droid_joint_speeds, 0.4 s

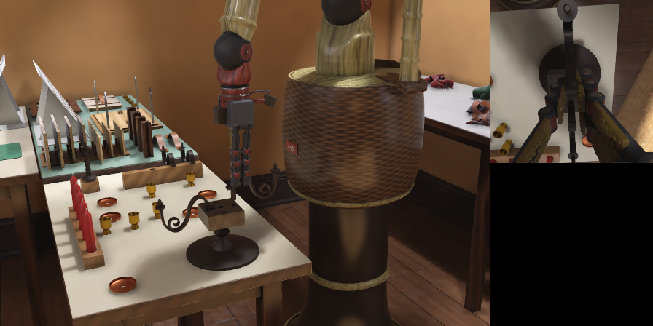R joints -25 17 40 101 4 21 26, 458 203 943, 0 2 -100, 8 100 2, 13. Torso joints 361. Base. Camera 958 1289 1378, -41 -86 -32, -90 44 -3

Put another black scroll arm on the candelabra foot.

[0.00, 0.06, 0.03, -0.03, 0.01, -0.05, -0.01, 1.00, 0.000, 0.000, 0.000, 0.000]
